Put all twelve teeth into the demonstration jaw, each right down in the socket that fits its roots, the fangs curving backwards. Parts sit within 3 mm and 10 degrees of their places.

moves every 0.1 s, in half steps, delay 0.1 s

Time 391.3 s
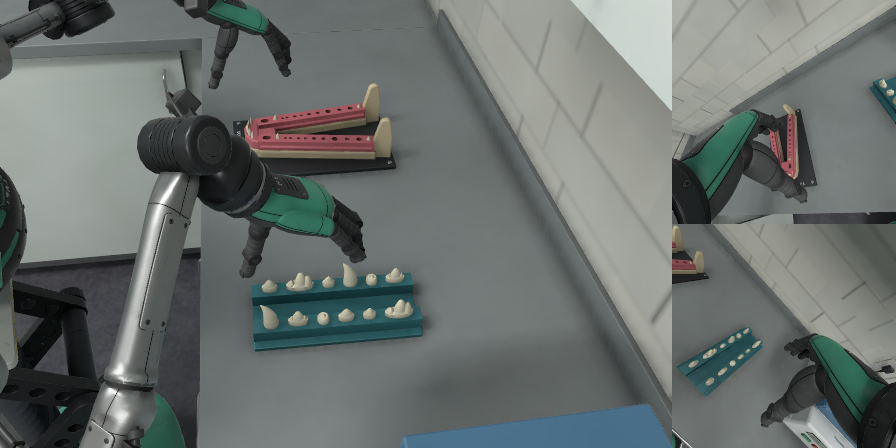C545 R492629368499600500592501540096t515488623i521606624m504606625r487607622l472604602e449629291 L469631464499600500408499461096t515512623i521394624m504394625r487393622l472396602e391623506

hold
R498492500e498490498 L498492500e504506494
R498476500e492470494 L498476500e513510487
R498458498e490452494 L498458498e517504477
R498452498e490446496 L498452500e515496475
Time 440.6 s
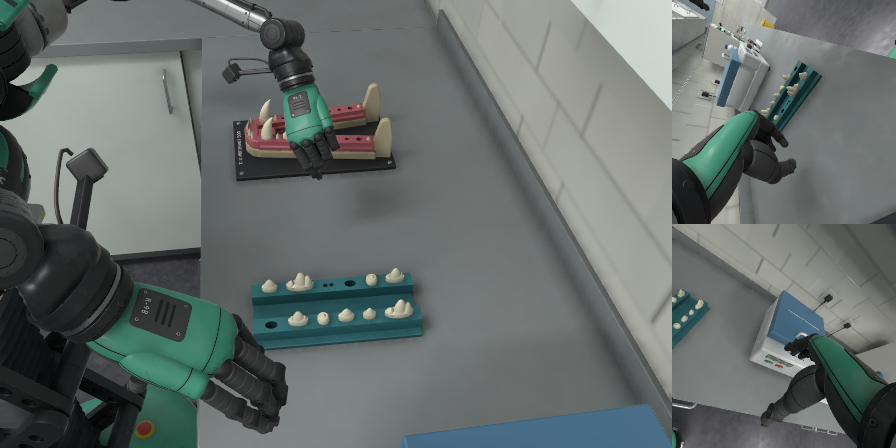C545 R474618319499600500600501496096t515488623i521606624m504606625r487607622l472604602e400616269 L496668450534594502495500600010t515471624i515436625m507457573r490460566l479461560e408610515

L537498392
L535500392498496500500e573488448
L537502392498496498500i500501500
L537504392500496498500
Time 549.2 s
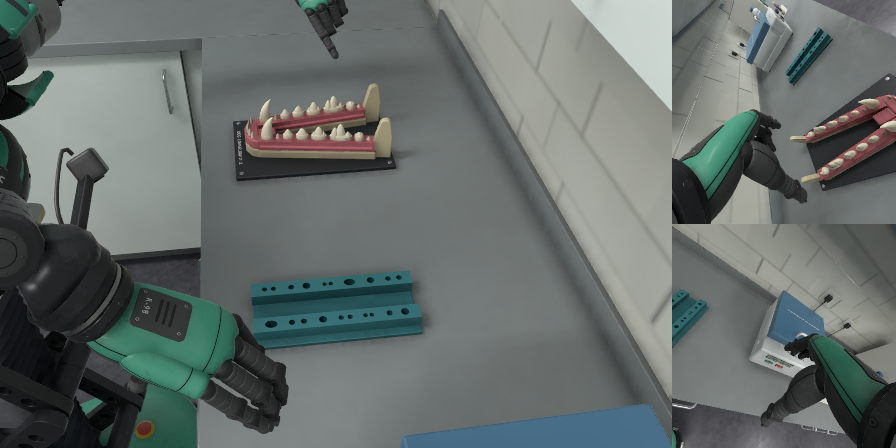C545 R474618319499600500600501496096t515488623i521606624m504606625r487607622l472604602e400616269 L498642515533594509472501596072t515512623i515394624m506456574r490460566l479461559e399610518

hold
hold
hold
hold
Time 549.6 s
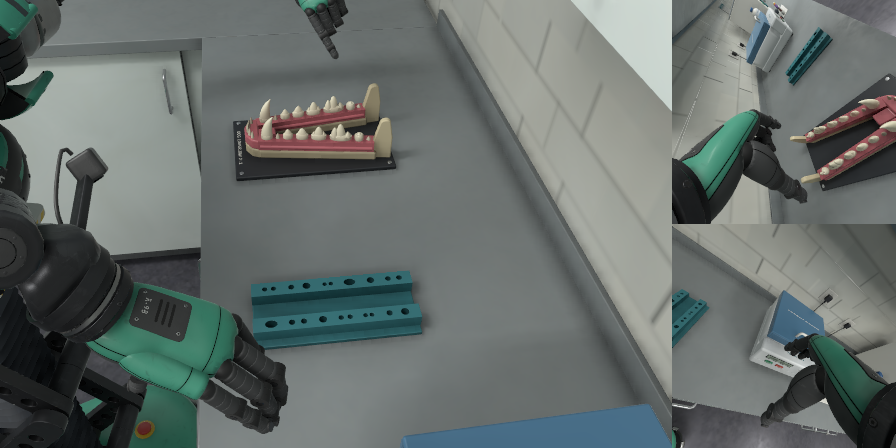C545 R474618319499600500600501496096t515488623i521606624m504606625r487607622l472604602e400616269 L498642515533594509472501596072t515512623i515394624m506456574r490460566l479461559e399610518

hold
hold
hold
hold
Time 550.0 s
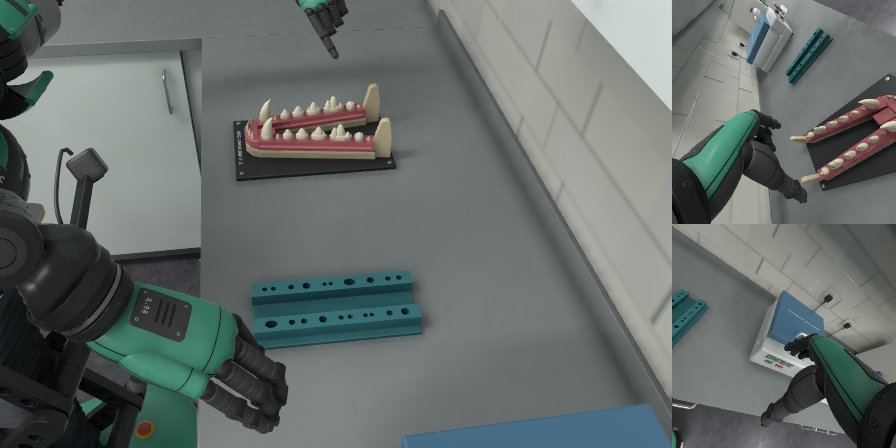C545 R474618319499600500600501496096t515488623i521606624m504606625r487607622l472604602e400616269 L498642515533594509472501596072t515512623i515394624m506456574r490460566l479461559e399610518

done
